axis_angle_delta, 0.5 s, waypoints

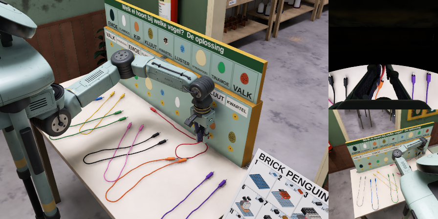R 699 -312 74, 11 0 -99, 1 -100 0, 12. Base. Camera -58 -990 922, 52 63 -58, 77 -64 0

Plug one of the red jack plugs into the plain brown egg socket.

position: 1.4 0.1 -0.1; rotation: -0.02 -1.00 0.00 3.8; gripper: 0.0
base: 0.0 0.0 0.0
